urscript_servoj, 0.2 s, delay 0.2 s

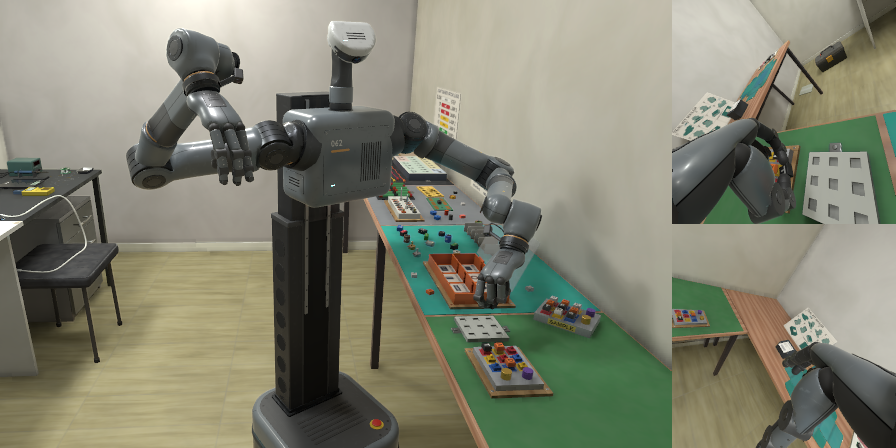R joints -30 76 76 128 98 -99 20, 352 -458 434, 0 0 -100, 100 0 0, 96, tips 17 -13 122, 29 106 123, 6 107 125, -18 107 121. L joints 41 55 -50 110 79 -53 -32, 553 87 85, 14 -2 -99, -17 98 -5, 4, tips 17 -30 107, 25 -57 109, 6 -44 65, -13 -42 58. Torso joints 682. Base. Camera 1172 -800 644, -77 54 -34, 57 82 2
servoj([-0.5162, 1.3209, 1.3241, 2.2321, 1.7055, -1.7254, 0.3516]) # right
rq_move(0) # right
set_thumb([0.017, -0.013, 0.122]) # right
set_index([0.029, 0.106, 0.123]) # right
set_middle([0.006, 0.107, 0.125]) # right
set_ring([-0.018, 0.107, 0.121]) # right
servoj([0.7161, 0.9680, -0.8720, 1.9169, 1.3837, -0.9202, -0.5603]) # left
rq_move(244) # left
set_thumb([0.017, -0.030, 0.107]) # left
set_index([0.025, -0.057, 0.109]) # left
set_middle([0.006, -0.044, 0.065]) # left
set_ring([-0.013, -0.042, 0.058]) # left
set_torso([0.682])
set_base([0.000, 0.000, 0.0000])

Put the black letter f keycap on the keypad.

servoj([-0.5144, 1.3145, 1.3344, 2.2398, 1.7096, -1.7334, 0.3541]) # right
servoj([0.7097, 0.9782, -0.8713, 1.9346, 1.3719, -0.9158, -0.5522]) # left
rq_move(255) # left
set_thumb([0.018, -0.033, 0.105]) # left
set_index([0.025, -0.054, 0.107]) # left
set_ring([-0.013, -0.041, 0.059]) # left
set_base([0.047, -0.003, -0.1145])
